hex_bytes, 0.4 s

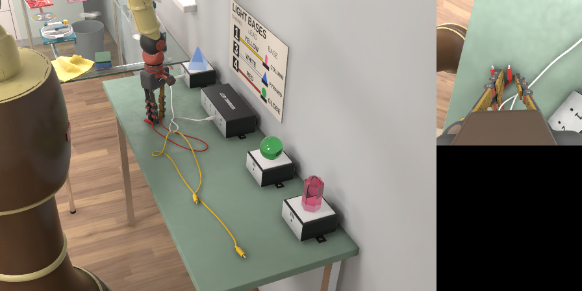R -204 1006 1604, 0 100 0, 65 0 76, 28. Base. Camera 1026, 1 58 82, 100 -1 0

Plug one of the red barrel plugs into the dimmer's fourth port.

800800800800800800FFE800800800
